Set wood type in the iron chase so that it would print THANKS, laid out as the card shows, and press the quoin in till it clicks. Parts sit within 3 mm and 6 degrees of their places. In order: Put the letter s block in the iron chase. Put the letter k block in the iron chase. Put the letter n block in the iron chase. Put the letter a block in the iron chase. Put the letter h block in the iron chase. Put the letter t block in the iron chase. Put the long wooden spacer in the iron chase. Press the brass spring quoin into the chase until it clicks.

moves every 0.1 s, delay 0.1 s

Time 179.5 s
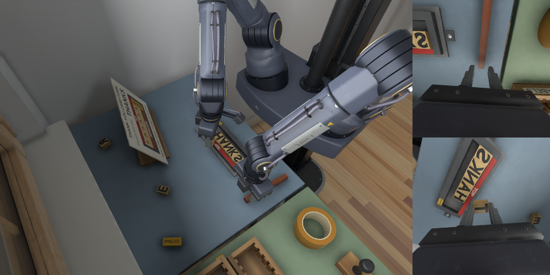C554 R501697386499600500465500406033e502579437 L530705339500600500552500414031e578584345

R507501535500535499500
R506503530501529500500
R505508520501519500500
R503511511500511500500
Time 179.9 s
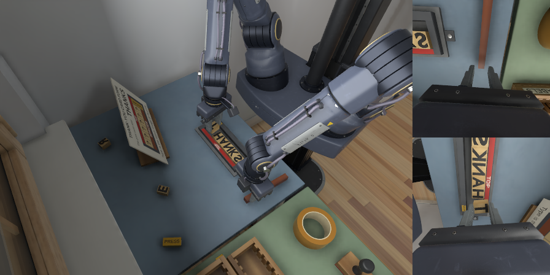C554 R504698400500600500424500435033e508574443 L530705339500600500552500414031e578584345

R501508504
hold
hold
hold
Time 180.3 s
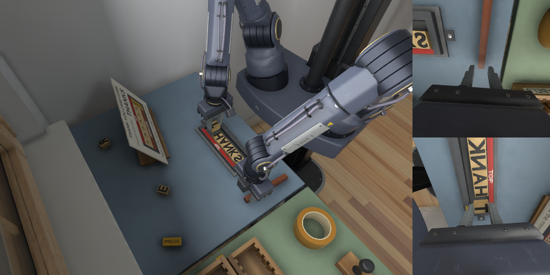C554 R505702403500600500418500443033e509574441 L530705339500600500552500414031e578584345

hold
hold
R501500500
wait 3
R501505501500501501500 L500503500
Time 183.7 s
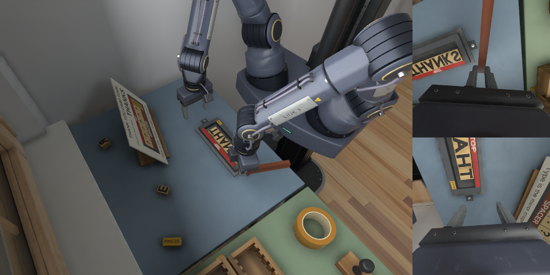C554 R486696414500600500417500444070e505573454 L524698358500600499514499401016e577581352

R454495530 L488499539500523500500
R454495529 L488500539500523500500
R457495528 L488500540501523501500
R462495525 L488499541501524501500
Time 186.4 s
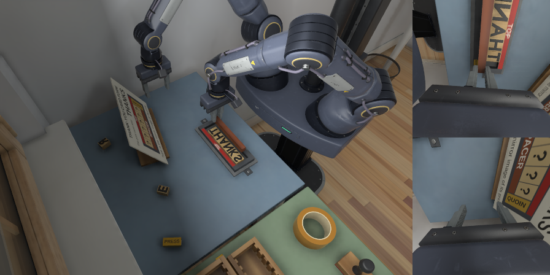C554 R453693435500600500417500444070e497577466 L507703411500600500417500444016e550593371

L500506499
L500507499
L500508500
L501509500
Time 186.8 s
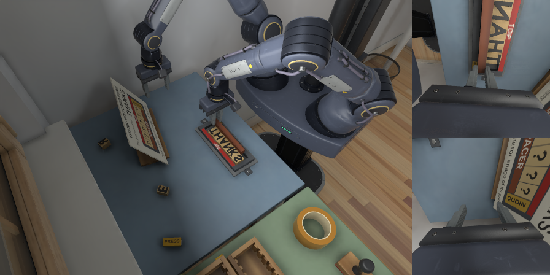C554 R453693435500600500417500444070e497577466 L506706411500600500417500444016e549594372

L501507500
L501504500
hold
hold
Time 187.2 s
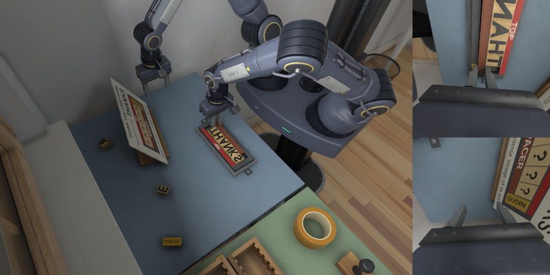C554 R453693435500600500417500444070e497577466 L506709411500600500418500443016e547596372

hold
L501499500500500500514
hold
hold
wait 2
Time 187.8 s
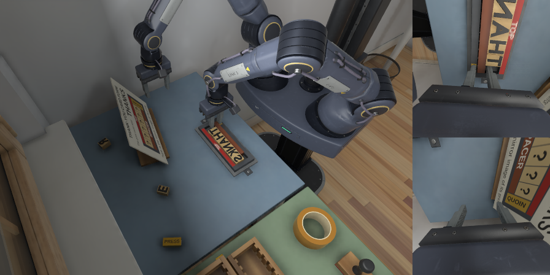C554 R453693435500600500417500444070e497577466 L506709411500600500418500443030e547596372

hold
L502495500
L502486500
L500477495500501500500
L497471485500502500500e514490482
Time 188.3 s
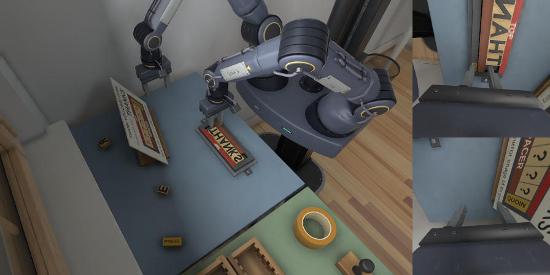C554 R453693435500600500417500444070e497577466 L506707411500600500417500444030e548595372

Re498501503 L494475471500504500535
L490487456500507500500
L487495445499509499500
L486499440499509499500
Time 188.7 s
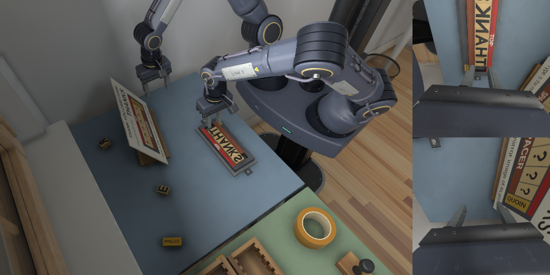C554 R453693435500600500417500444070e497577467 L503698399500600500414500449032e554592362

L486499438498509500500
L486500439498510500500
L486499438498510500500
L486500439499509500500
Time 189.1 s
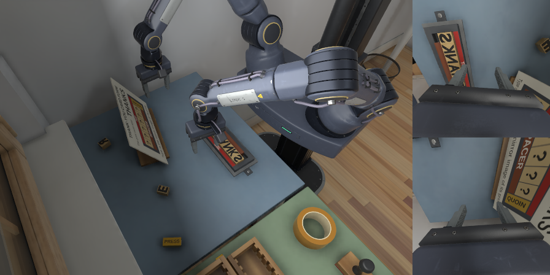C554 R453693435500600500417500444070e497577467 L496697373501600498408500462065e557597350

L486500439499509500500
L486500438498510500500
L486499438498510500500
L485499438498510500500
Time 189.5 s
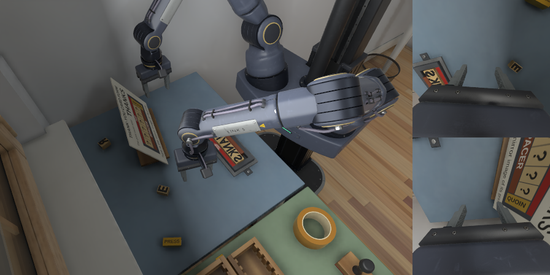C554 R453693435500600500417500444070e497577467 L490698348501600497403500475065e559604341

L485500439498509500500
L485500439498509500500
L485503445499508500500
L482510453499507501500
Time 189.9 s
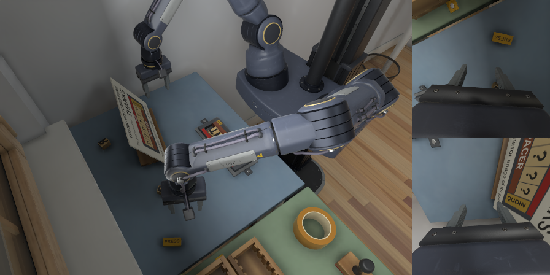C554 R453693434500600500417500444070e497577467 L483698321501600494401501488065e556615335

L482516468499504501500
L486516482
L491512492499501500500
hold
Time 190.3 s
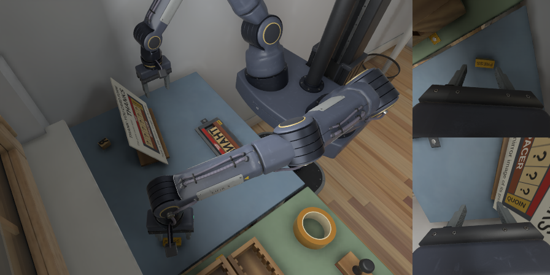C554 R453693434500600500417500444070e497577467 L476702306501600494400500495065e548633338

L499500501
hold
hold
hold
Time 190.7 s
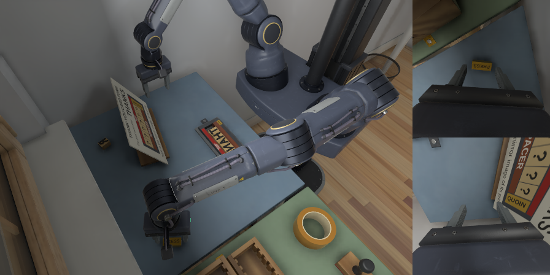C554 R453693435500600500417500444070e497577467 L474705305501600494400501496065e545636340

hold
hold
L502499501
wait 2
L502507501
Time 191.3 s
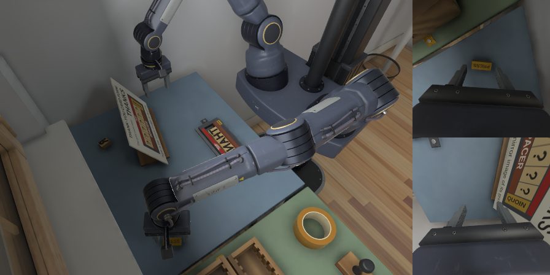C554 R453693435500600500417500444070e497577467 L474705305501600493400500496065e546636340

L502514500499501501500
L502516500
L501511500500500501460
L501506501500500500460
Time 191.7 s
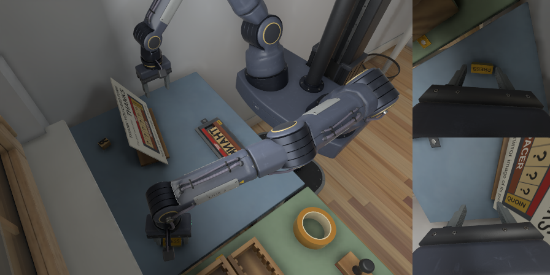C554 R453693434500600500417500444070e497577467 L474710305500600493400500496065e546637339

L501502501500500500460
L501499501500500500460
L501499501500500500490
L501499501500500500490
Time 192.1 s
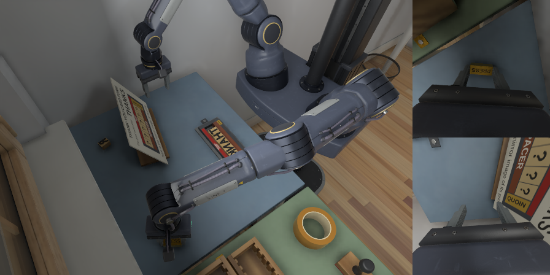C554 R453693434500600500417500444070e497577467 L474711305500600493400500496051e546638339

L502498501500500500490
L505491502
L508482505
L513472512
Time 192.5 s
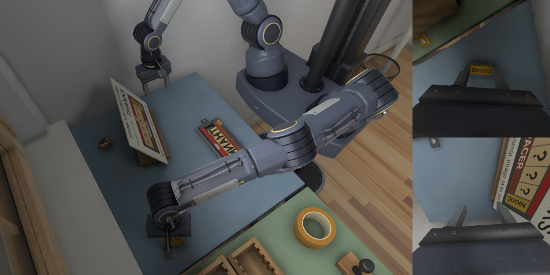C554 R453693434500600500417500444070e497577467 L475709306500600493400500496051e546637339

L517468522500498500500e522459489
L517474537500495500500
L516485551501493500500
R501500500 L514493559501491500500
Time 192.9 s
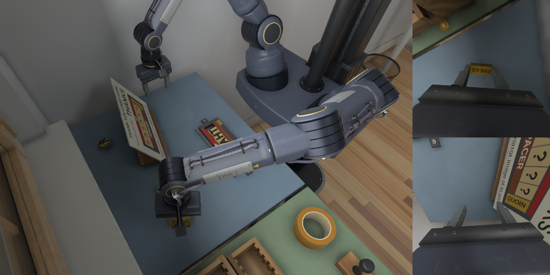C554 R453692434500600500417500444070e497577467 L481698318500600492400500491051e555620335

L513497560500490500500
L512499561500491500500
L512499562501491500500
L512499561501491499500
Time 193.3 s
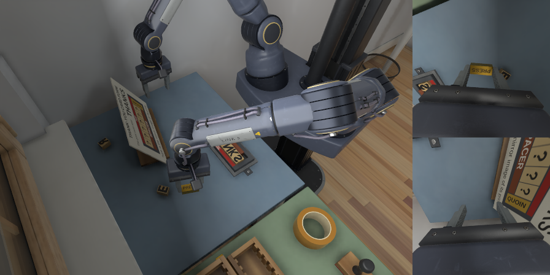C554 R453693434500600500417500444070e497577467 L486697344501600492402499478051e557607340

L513499561501490499500
L513499560500490500500
L513499562500490500500e492490524
L513499561500491500500
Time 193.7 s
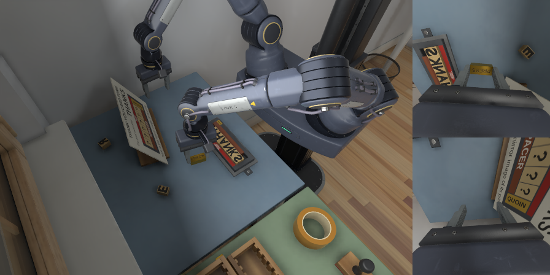C554 R453693434500600500417500444070e497577467 L492697370502600493407500464051e555600350

L512499560501491500500
L512498560501491500500
L513499559500491500500
L512501555500492500500
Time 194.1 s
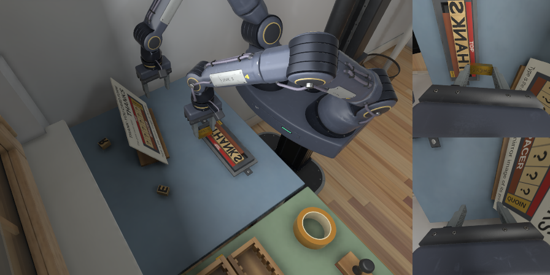C554 R453693434500600500417500444070e497577467 L497697396503600494412500452051e551596363

L510503547501493500500
L507508530501495500500
L504511517500497500500
L502508507
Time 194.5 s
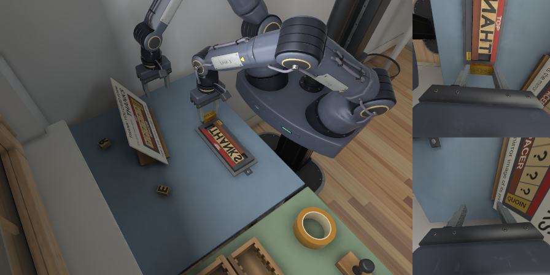C554 R453693435500600500417500444070e497577467 L500700413504600494417500444051e547596375

hold
hold
L502499499
hold
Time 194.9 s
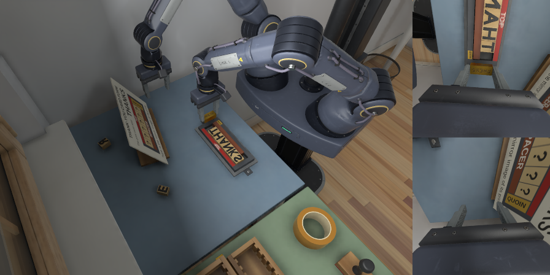C554 R453693434500600500417500444070e497577467 L500702414504600494418500443051e546597376

L501499498
L500500497
L501505498
L502509498
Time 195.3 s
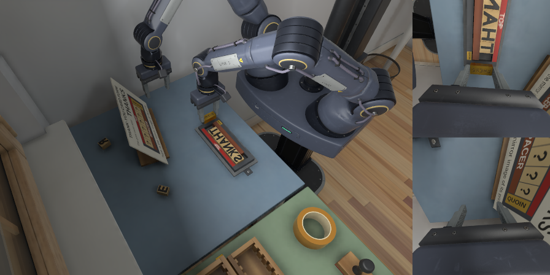C554 R453693434500600500417500444070e497577467 L500702413504600494418500443051e546597376

L505508495
L507504491
L509501489
L509500489
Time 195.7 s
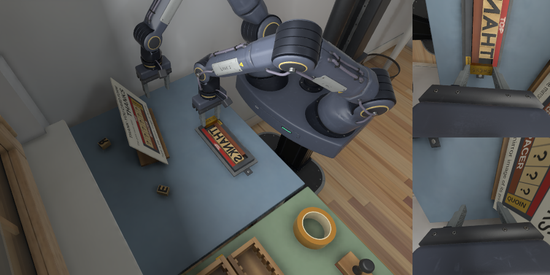C554 R453693434500600500417500444070e497577467 L502705410504600494418500443051e546598375

hold
hold
L502499500
hold
hold
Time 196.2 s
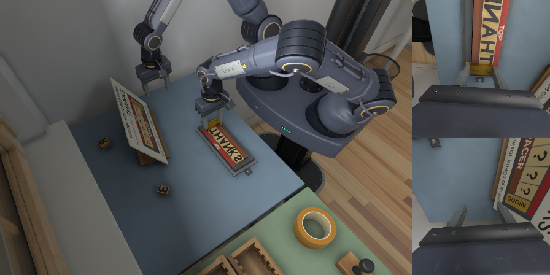C554 R453693434500600500417500444070e497577467 L503705408504600494417500443051e547596373

L501499500
L500500500
L500502500
L501504500
L501505500
L501505500
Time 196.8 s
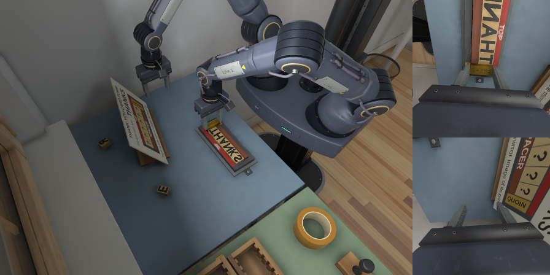C554 R453693434500600500417500444070e497577467 L503707408504600494418500443051e546597373

L501505500501499501500
L501505501
L502504500500500500500
L502504500
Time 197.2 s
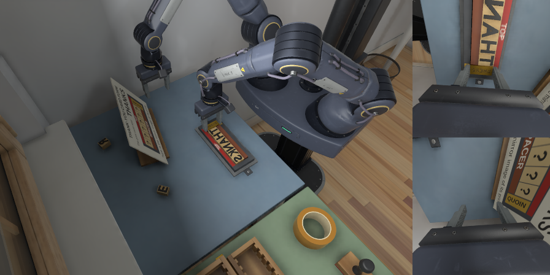C554 R453693434500600500417500444070e497577467 L503709408503600495418500443051e546598373

L502506500
L502507500
L502509500
L502509500
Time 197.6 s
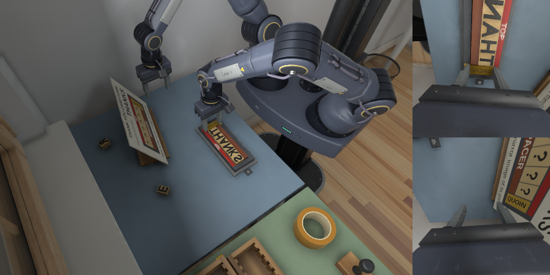C554 R453693434500600500417500444070e497577467 L503709408504600494418500443051e545599374

L501499500
hold
hold
hold
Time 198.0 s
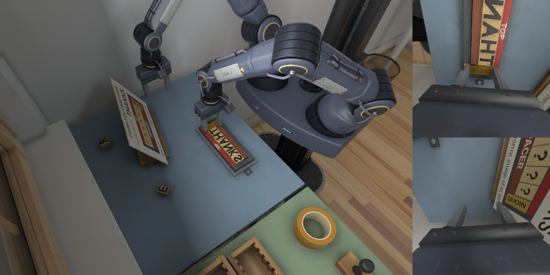C554 R453693434500600500417500444070e497577467 L503709408504600494418500443051e545599374

hold
hold
L502498500
L502497500
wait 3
L501499500
hold
hold
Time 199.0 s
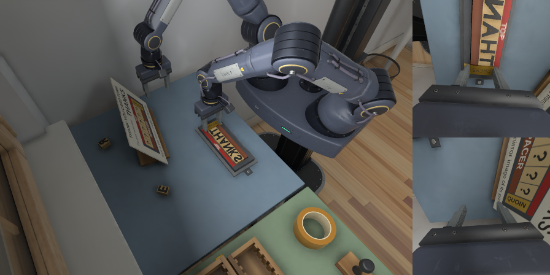C554 R453693434500600500417500444070e497577467 L503709408504600494418500443051e545598374

hold
L502499500500500500515
hold
hold
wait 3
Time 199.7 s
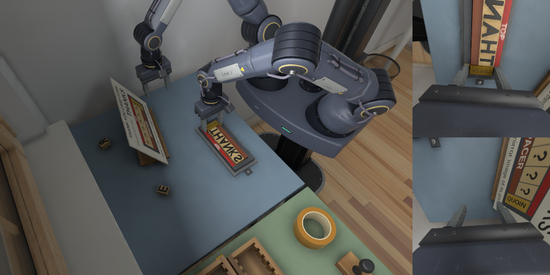C554 R453693434500600500417500444070e497577467 L503709408504600494418500443065e545598374

L501496500
L501488500
L502477499
L505465496501500501500
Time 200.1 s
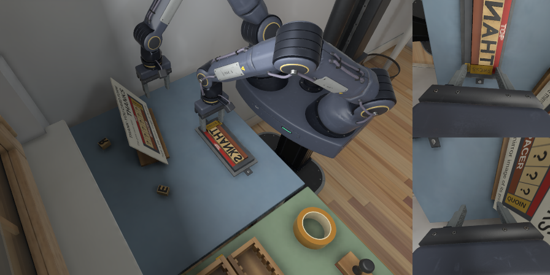C554 R453693434500600500417500444070e497577467 L503707408504600494418500443066e546597373

L512458491501500501504
L522459483502500501500
L529464478503500501500
L532471476503500501500
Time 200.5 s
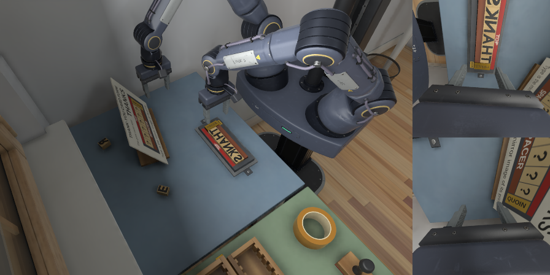C554 R453693434500600500417500444070e497577467 L508691404502600496418500443066e557587368

L529477478502500502500
L522483483502500501500
L514489490
L507495495
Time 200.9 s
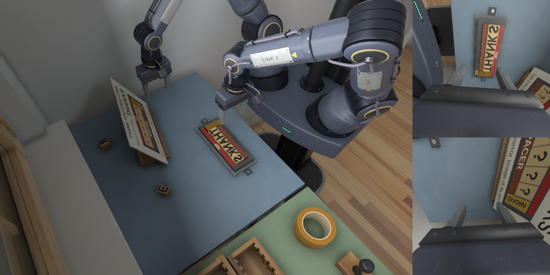C554 R453693434500600500417500444070e497577467 L518682396500600499418499443070e573578359

L503499499500500500500
hold
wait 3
L500500500
hold
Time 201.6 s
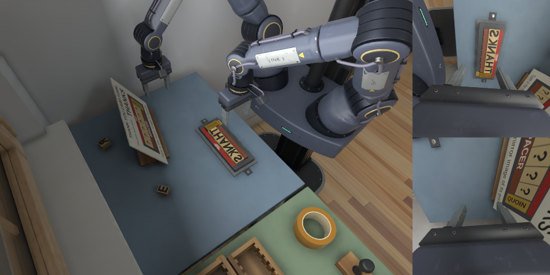C554 R453693434500600500417500444070e497577467 L521680394500600500418500443070e575578358

hold
hold
hold
hold
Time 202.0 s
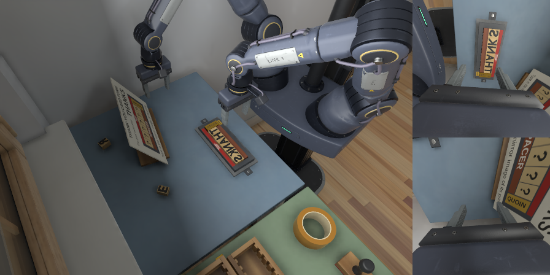C554 R453693434500600500417500444070e497577467 L520680394500600500418500443070e575578358

hold
hold
hold
hold
